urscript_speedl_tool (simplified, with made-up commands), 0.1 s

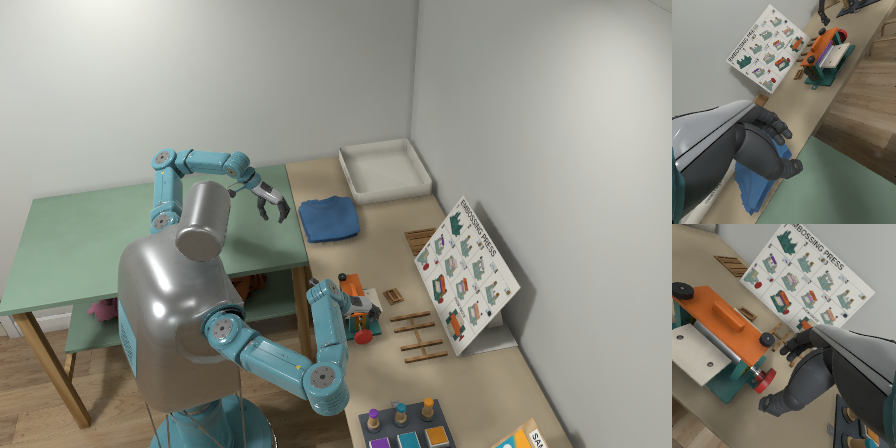R 23 1306 1092, -3 99 12, 94 -1 33, 72, tips 15 3 124, 24 90 125, 6 90 125. L -248 1244 1496, 0 100 0, -99 0 16, 35, tips 15 -22 125, 24 -72 125, 6 -72 125. Base. Camera 1423, -2 65 76, 100 3 0

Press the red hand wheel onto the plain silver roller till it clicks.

right: speedl(in_tool([0.026, -0.027, -0.045, 0.04, -0.09, -0.77]), a=5)
right: rq_move(64)
right: set_thumb([0.000, 0.000, 0.000])
right: set_index([0.000, 0.000, 0.000])
right: set_middle([0.000, 0.000, 0.000])
left: speedl(in_tool([0.000, 0.000, 0.000, 0.00, 0.00, 0.00]), a=5)
left: rq_move(162)
left: set_thumb([0.000, 0.000, 0.000])
left: set_index([0.000, 0.000, 0.000])
left: set_middle([0.000, 0.000, 0.000])
set_base([0.000, 0.000, 0.00])
